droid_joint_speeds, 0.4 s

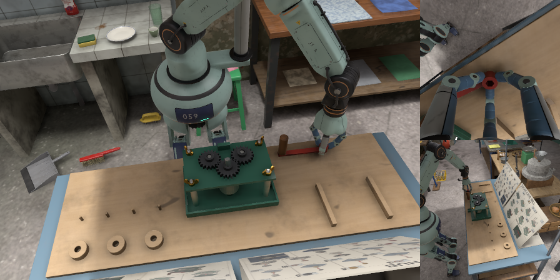R joints -47 39 96 -9 40 26, 344 394 32, 0 1 -100, 89 46 1, 22, tips 0 -19 145, 16 10 145, -16 9 145. Torso joints 277. Base. Camera 954 20 795, -68 2 -74, 11 99 -8

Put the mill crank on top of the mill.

[0.00, -0.16, 0.01, 0.02, 0.14, -0.03, 0.95, 0.000, 0.002, -0.003, -0.004, -0.003, -0.004, 0.005, -0.002, -0.005, 0.000, 0.000, 0.000, 0.000]
